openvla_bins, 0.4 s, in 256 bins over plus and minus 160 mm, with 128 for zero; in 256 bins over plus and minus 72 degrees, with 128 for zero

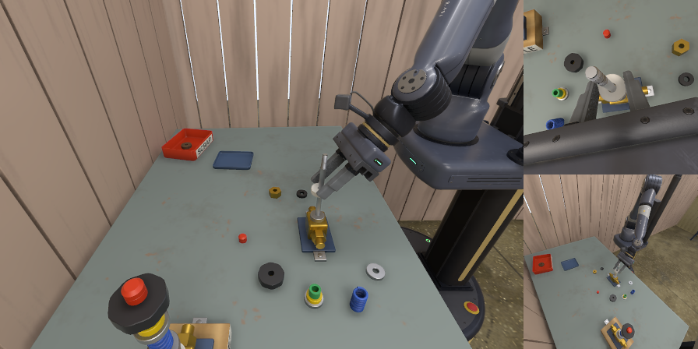R 116 21 507, -63 67 39, -8 -56 83, 36. Base. Camera 444, -3 -83 -56

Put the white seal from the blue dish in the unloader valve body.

129 162 151 128 128 128 0 128 128 128
